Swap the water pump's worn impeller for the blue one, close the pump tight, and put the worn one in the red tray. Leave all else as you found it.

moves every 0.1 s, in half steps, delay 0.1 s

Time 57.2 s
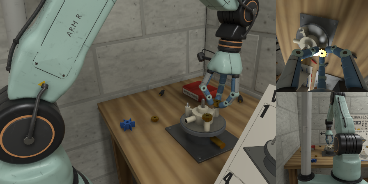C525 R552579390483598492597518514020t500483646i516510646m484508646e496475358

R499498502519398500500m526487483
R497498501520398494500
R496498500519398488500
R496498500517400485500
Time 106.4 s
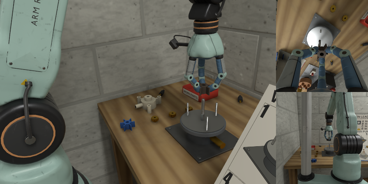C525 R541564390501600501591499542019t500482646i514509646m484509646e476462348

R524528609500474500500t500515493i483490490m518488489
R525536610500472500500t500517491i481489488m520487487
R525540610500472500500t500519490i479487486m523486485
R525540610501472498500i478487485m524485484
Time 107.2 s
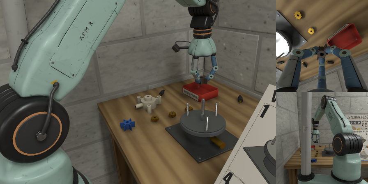C525 R552578435500600499567501574019t500483646i514508645m484509646e496484377

R518528577501480498500
R513522558503486499500
R509514534503492499500
R505506515t500514493i484491491m517488489
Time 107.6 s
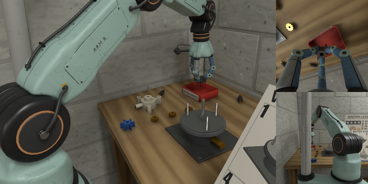C525 R556585454500600499555500583019t500483646i514508645m484509646e501501390

Rt500513494i485491492m516489490
hold
hold
hold
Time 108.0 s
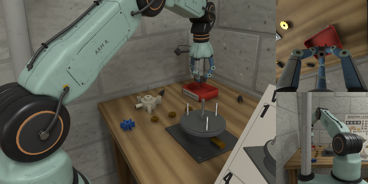C525 R556585455500600500554500584019t500482646i514508646m484509646e501501391

hold
hold
R503524507500498500500
R504548512
R502560508
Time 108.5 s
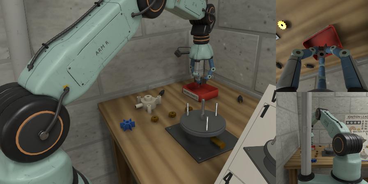C525 R557588455500600500554500584019t500482646i514508646m484509646e502502391

R501556503
R500542500
R500528500
R500514500
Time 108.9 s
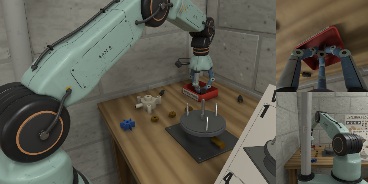C525 R557600456500600500554500584019t500482646i514508646m484509646e503508394

hold
hold
Rt500511495i489493494m513491493
Rt500504498i496498498m504497498
Rt500499500i501501500m499500500
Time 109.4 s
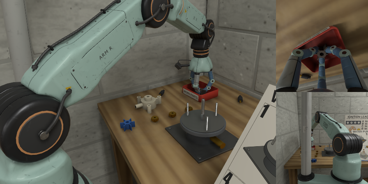C525 R557600456500600500554500584019t500482646i515508646m484509646e503508394

Rt500497500i503502500m497501500
Rt500495500i504502500m496502500
Rt500494500i506503500m495503500
hold
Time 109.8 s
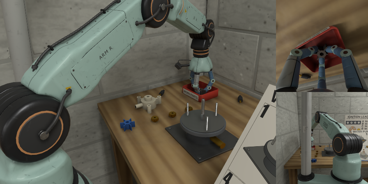C525 R557600456500600500554500584026t500479646i517510646m481510646e503508394

Rm498502500
hold
hold
R500494500
R497466498
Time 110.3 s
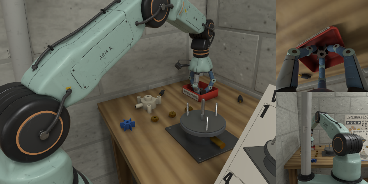C525 R557600456500600500554500584036t500474646i522513646m478513646e503508393

R490442494
R459446472500506500500i500500501
R427466447500510500500
R408480435500512500500
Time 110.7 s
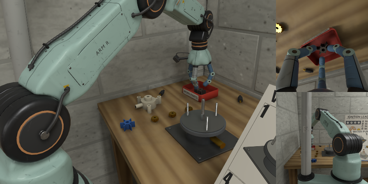C525 R551590452501600500556499583036t500474646i522513646m478513646e497494387

R403488432500512500500
R403492432499514502500
R403492432499514502500
R402494431499512502500
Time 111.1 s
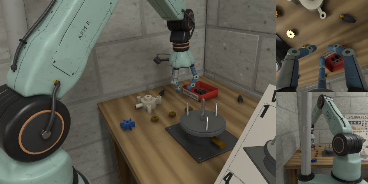C525 R530588438501600501564499577036t500474646i522513647m478513646e486476376

R403494432499512502500
R405494433499514502500
R405494433499514502500
R403494432499512502500
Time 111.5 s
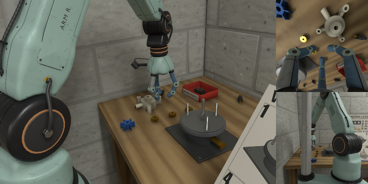C525 R512587425502600501570498571036t500474646i522513647m478513646e477468367

R405494433499512502500
R413494439499512502500
R424496448499510502500
R441496458498508503500
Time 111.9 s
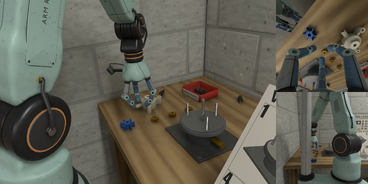C525 R491585411502600501576498565036t500474646i522513647m478513646e467460354

R459498472498506503500
R478498486
hold
hold
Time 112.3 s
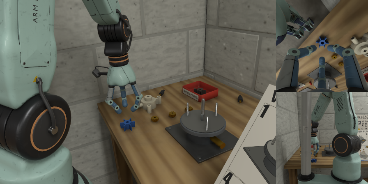C525 R481585404501600500579499561036t500474646i522513647m478513646e463458348

R502500501500500500500
hold
hold
hold
R501526503500508500500t500497501i503502500m497501501
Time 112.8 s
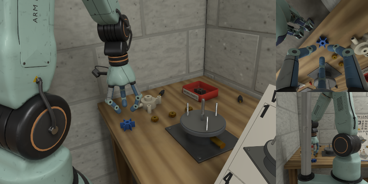C525 R482585404501600500579499561036t500474646i522513647m478513646e463458348

R500552504500514500500
R500560504500512500500t500498500
R501556503502506501500m499501500
R500544500
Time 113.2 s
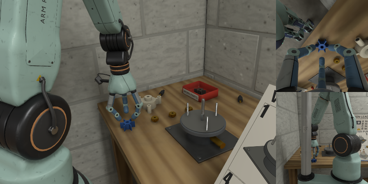C525 R482593405501600500583500555041t500472647i525514647m475514647e466461356

R498530499
R498516499
hold
hold
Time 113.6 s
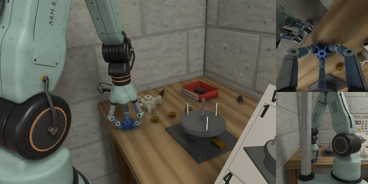C525 R481601405500600501584500555042t500472647i525515647m475514647e470463362

hold
Rt500512500i489494500m511494500
hold
Rt500509500i492495500m508495500
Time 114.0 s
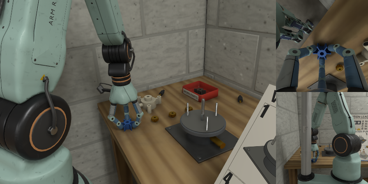C525 R481601405500600501584500555031t500478647i521512647m479512647e469463362

Rt500506498i491495496m509495496
Rt500513493i482490489m517490489
Rt500520488i474485482m526485482
R500490500t500520489
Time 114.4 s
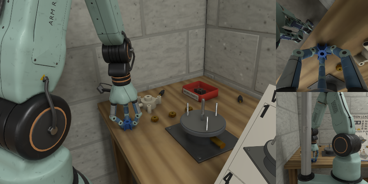C525 R481601405500600501584500555019t500483646i515509646m484509646e469463362

R500472500
R500452500
R502438501
R500448500
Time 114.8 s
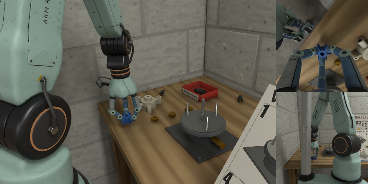C525 R481593405500600501584499555019t500484645i515509646m484509646e467461357

R500476500
hold
hold
R500500500
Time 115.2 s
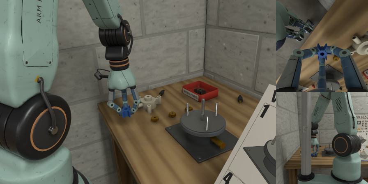C525 R482588405500600501584500555019t500484645i515509646m484509646e464459351

R504496498498502499500
R524486492498504499500
R547474485500504500500
R570460478500506500500
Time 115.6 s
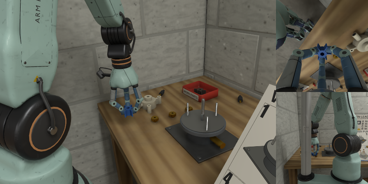C525 R487585403500600500585500553019t500484645i515509646m484509646e464459349

R584454472500508500500
R589450471500510500500
R590450469498510499500
R593450469499510497500
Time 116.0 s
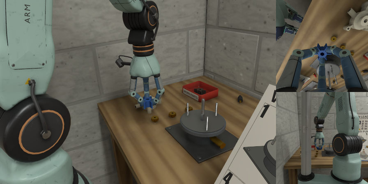C525 R503576398500600501588500548019t500484645i515509646m485509646e464458344

R593452469499510497500
R595458470498510499500
R595464470498510499500
R589476471498508499500
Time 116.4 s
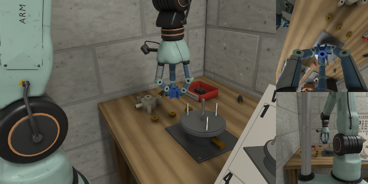C525 R523566391500600501591500541019t500484645i515509646m485509646e465458343

R575488474498506499500
R558496480498506496500i474487483m525485483
R542500486
R523500493498502499500
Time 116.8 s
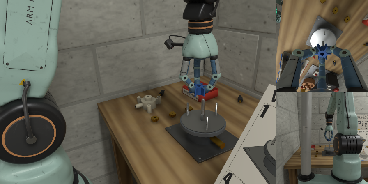C525 R539564385501600500593499537019t500484645i515509646m484509646e473460345

R508500498500502500500
hold
hold
hold
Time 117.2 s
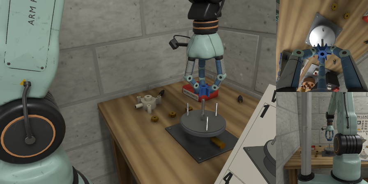C525 R540564385501600500593499536019t500484645i515509646m484509646e473461345

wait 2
R499508502500498500500
R499516502500496500500
R499518502
R502516501
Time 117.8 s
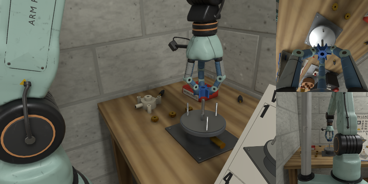C525 R539565385501600500593499537019t500484645i515509646m484509646e474461346

R500512500
R500510500
R500510500
R500510500
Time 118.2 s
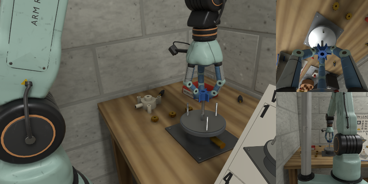C525 R540569385501600500593499538019t500484645i515509646m484509646e475461347

R500506500
hold
hold
hold
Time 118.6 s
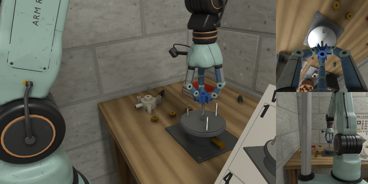C525 R540570385501600500593499538019t500484645i515509646m484509646e476462347

R500516500
R500532500
R499540502
R499538502
